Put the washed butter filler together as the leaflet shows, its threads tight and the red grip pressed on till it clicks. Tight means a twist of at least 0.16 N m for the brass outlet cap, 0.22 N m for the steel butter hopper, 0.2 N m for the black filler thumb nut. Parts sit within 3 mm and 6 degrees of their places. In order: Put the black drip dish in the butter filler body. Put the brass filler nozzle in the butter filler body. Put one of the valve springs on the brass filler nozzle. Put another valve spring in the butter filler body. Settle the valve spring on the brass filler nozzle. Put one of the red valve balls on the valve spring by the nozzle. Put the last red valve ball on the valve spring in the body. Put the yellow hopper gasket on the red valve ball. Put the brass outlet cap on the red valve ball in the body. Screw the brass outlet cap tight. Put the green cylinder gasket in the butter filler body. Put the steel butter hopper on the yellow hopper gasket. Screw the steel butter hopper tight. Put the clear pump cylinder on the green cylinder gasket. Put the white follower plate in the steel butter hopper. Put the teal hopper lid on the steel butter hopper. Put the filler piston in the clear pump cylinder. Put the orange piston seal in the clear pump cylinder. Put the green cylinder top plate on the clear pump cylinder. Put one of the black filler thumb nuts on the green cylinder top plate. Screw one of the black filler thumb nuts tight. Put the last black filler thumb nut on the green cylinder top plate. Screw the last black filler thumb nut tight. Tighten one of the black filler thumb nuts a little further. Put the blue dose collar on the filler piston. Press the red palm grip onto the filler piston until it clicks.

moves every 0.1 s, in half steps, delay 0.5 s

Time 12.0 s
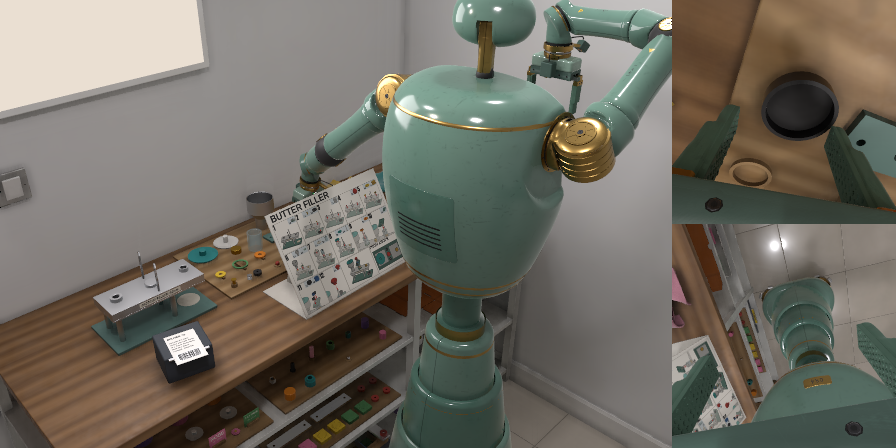C529 R629652660500600500569500427110e668596600 L463779752482598512438498421068e491688687

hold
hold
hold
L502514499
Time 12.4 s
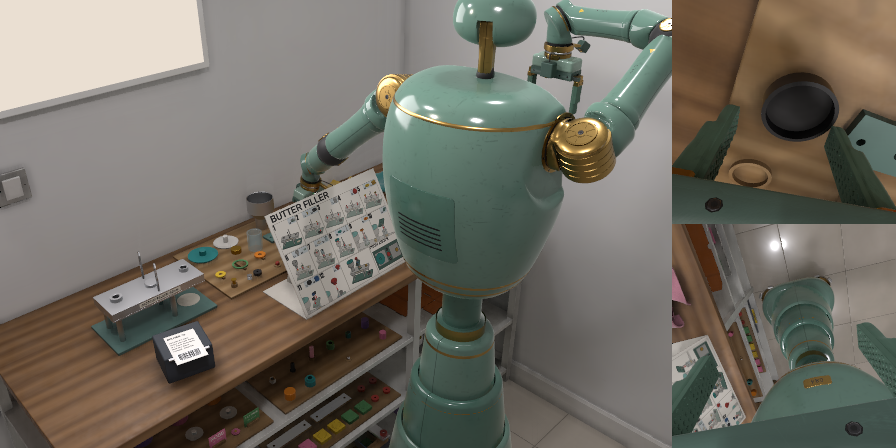C529 R629652661500600500569500427110e668596600 L463779752481598511438497421068e491688687

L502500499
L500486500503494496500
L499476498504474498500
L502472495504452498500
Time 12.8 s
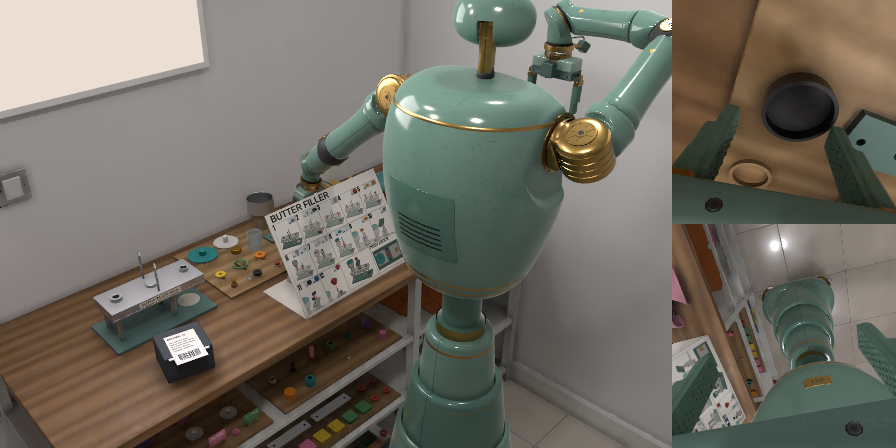C529 R629652661500600500569500427110e668596600 L463779752481598511438497421069e491688688

L505480488501438497500
L509488486499434498500
L512496484500454500500
L514502483500478500500
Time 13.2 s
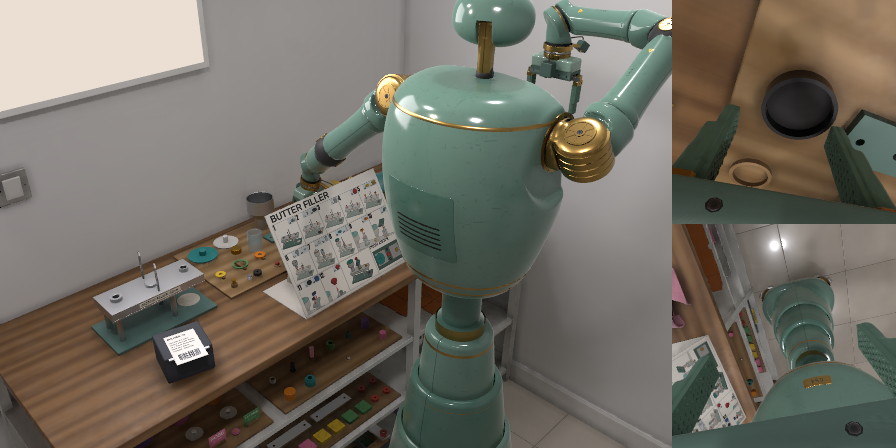C529 R629652661500600500569500427110e668596600 L463777752482598511442498419068e488687685

hold
L504500495500498500500
hold
hold
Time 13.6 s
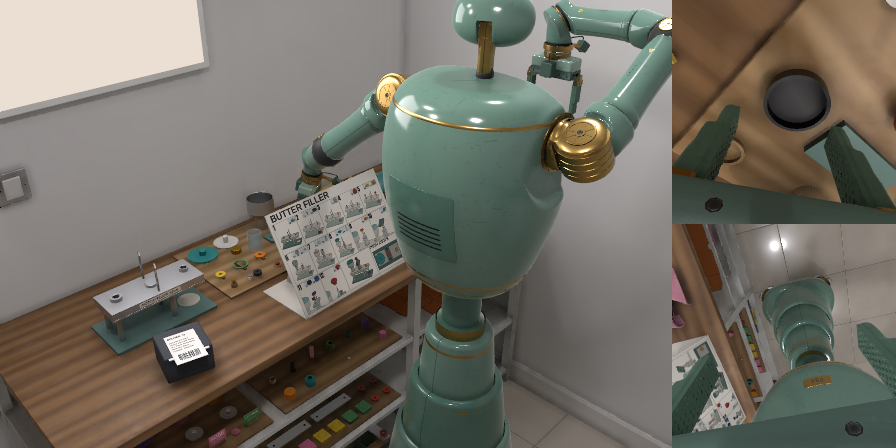C529 R629652661500600500569500427110e668596600 L464774750479598503481499402068e488688684

L500512500
L501522497498502501500
L503526496
L502524499
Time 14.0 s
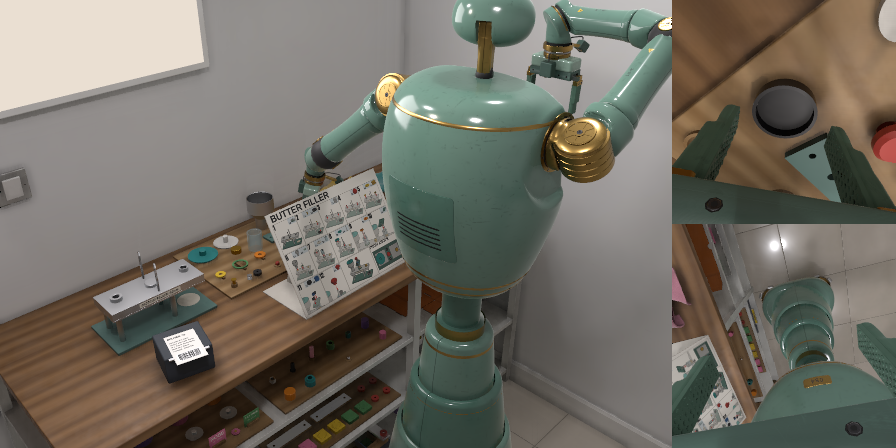C529 R629652661500600500569500427110e668596600 L466774748479598503487500401068e487688683

L500518500
L500512500
hold
hold
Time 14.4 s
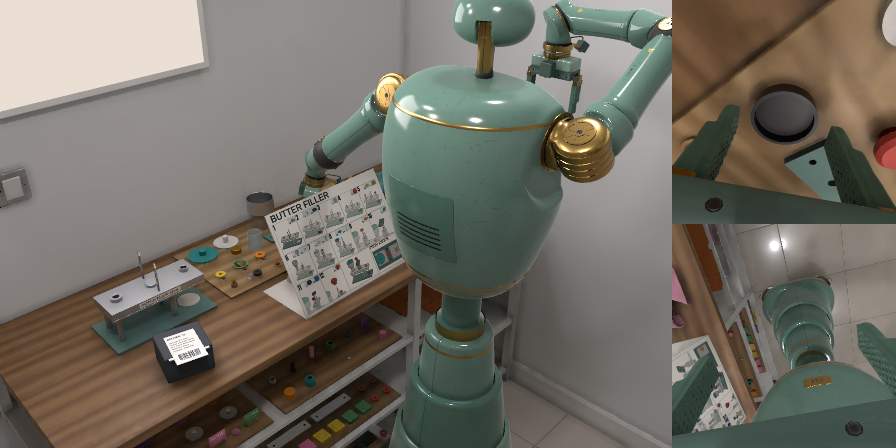C529 R629652661500600500569500427110e668596600 L466777748479598502486499401068e490689685

hold
L499500498500500500480
hold
hold
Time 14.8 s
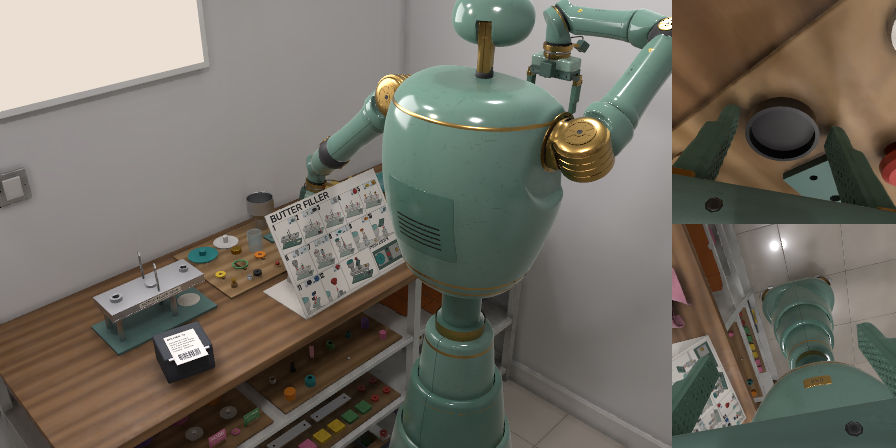C529 R629652661500600500569500427110e668596600 L466781748479598502486499401068e493690687

hold
hold
hold
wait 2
L498492496500494500500
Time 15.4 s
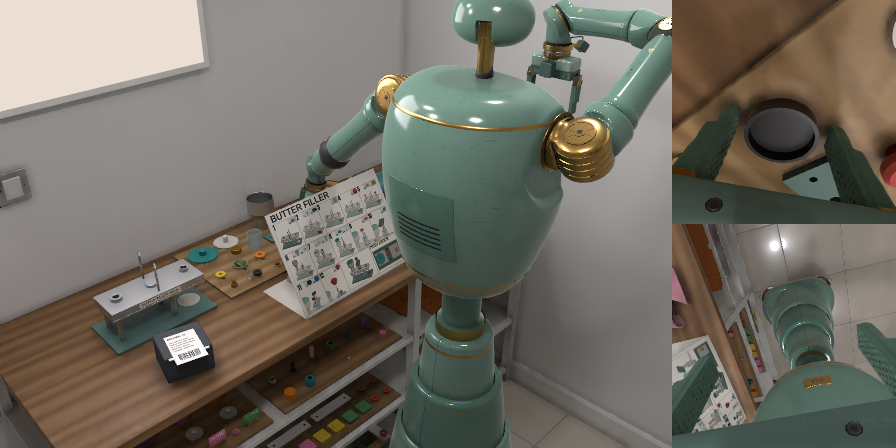C529 R629652661500600500569500427110e668596600 L466781748479598502486499401063e493690687

L493478488500484500500
L484462470500468500500
L475452450500450500500e456498444
L467446434500436500500
L460440422500426500500
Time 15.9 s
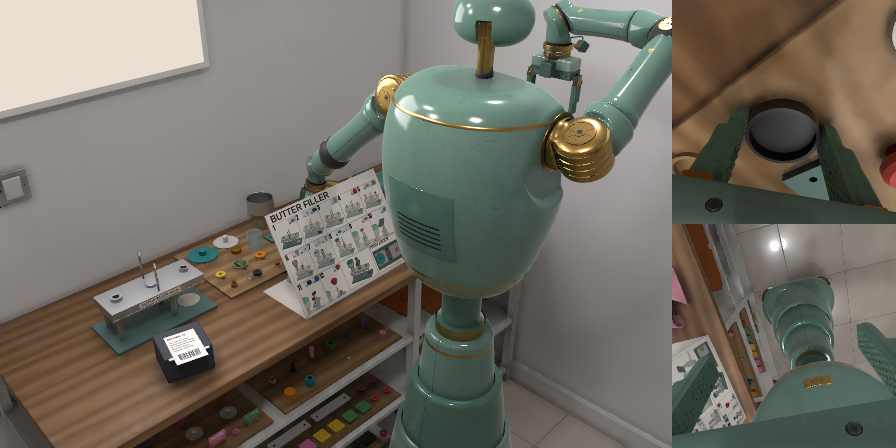C529 R629652661500600500569500427110e668596600 L466780747479598501488499401054e492690686

L460442422499426498500
L464450429499432498500
L472462444497450499500
L481472460497474499500
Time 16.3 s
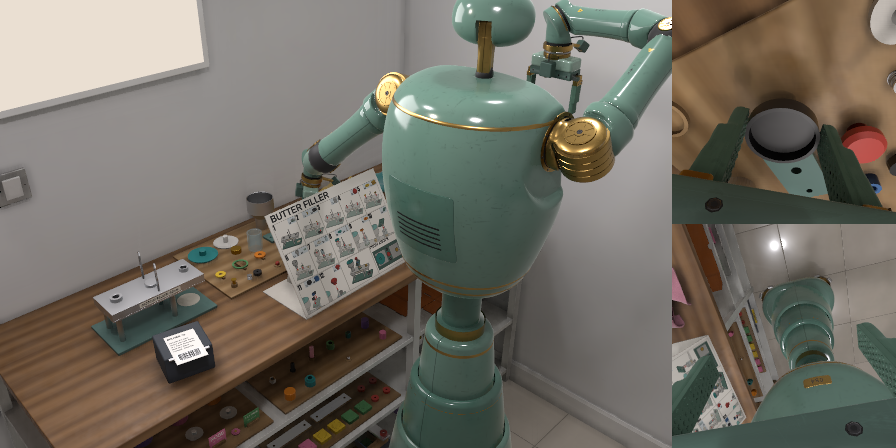C529 R629652661500600500569500427110e668596600 L461771738479598495521500402054e483689675

L488484477498490501500
L494494489
L498498496500498500500
hold
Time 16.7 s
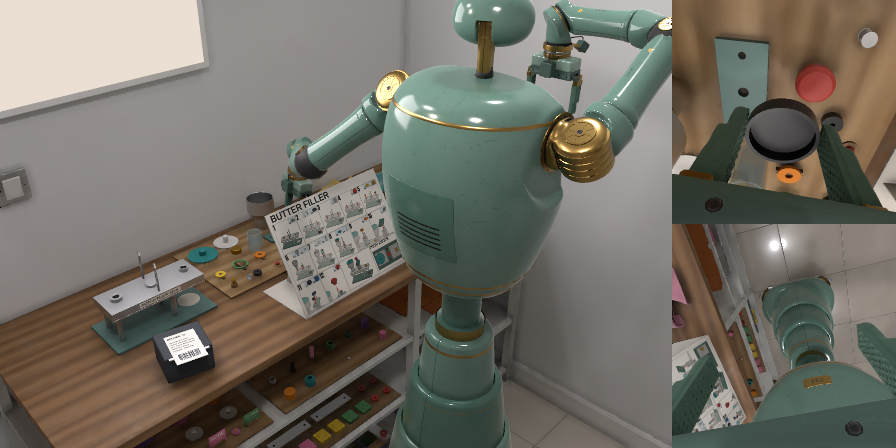C529 R629652661500600500569500427110e668596600 L454760724483598487563501422054e476687663

hold
L502500499 B497500500
B487500500
L499500498 B473501499
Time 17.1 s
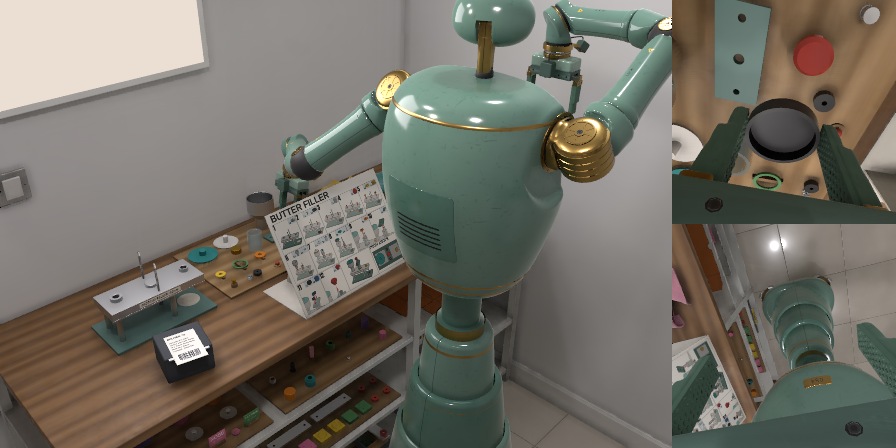C529 R629652661500600500569500427110e668596600 L452758721483598486567501425054e475686660

B460501499
B449501500
B442501500
B439501500
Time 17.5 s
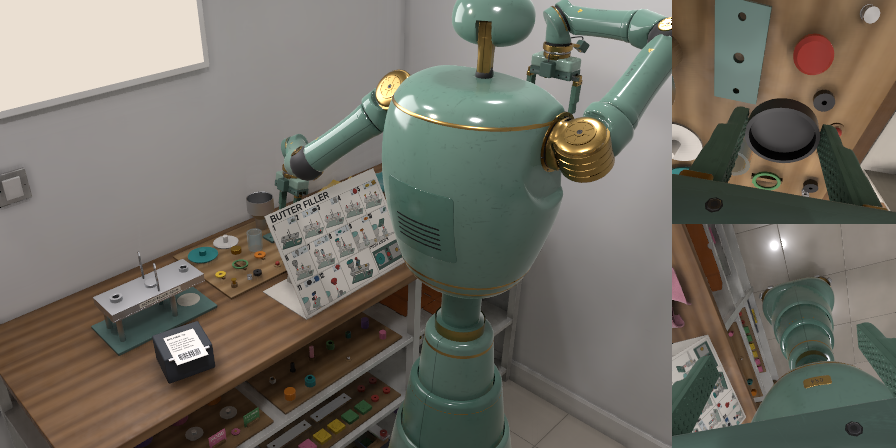C529 R629652661500600500569500427110e668596600 L452758720483598486567501426054e474686660

B439500500
B443500500
B451501500
B463501500
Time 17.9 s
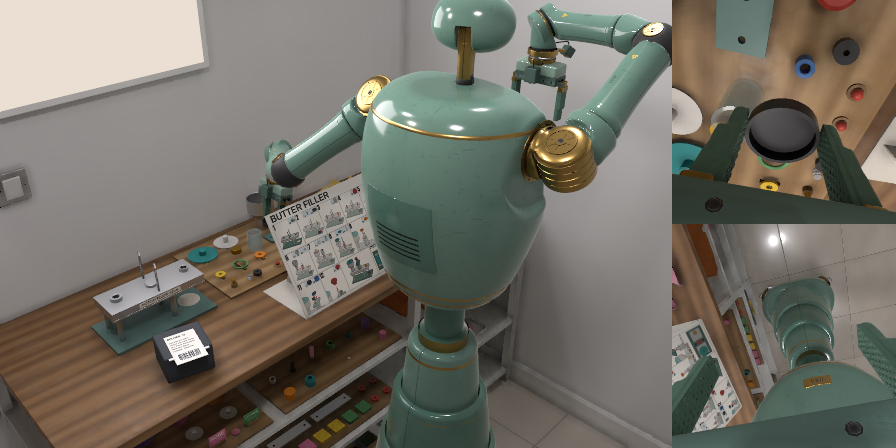C529 R612652646500600500568500427110e651596585 L436758706484598486567500426054e458686645

B476501500
hold
hold
hold
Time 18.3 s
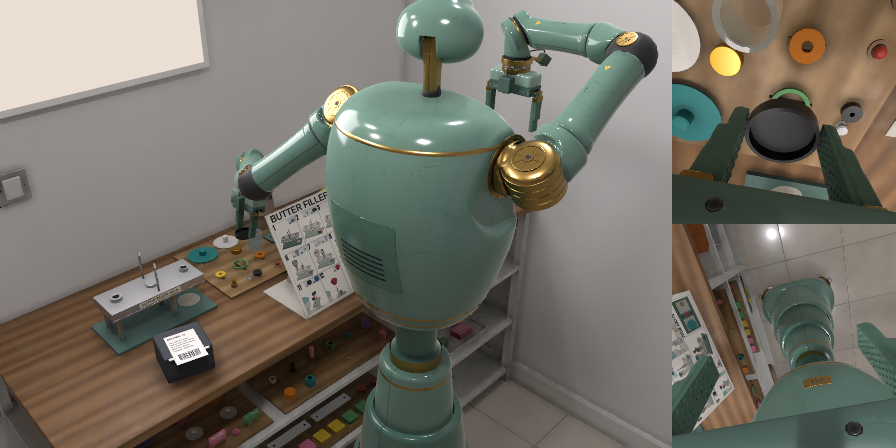C529 R596652631501600500568500427110e638596572 L420758691484598486567501426054e444686632

hold
L497498495
L498494479
L499488460501500502500
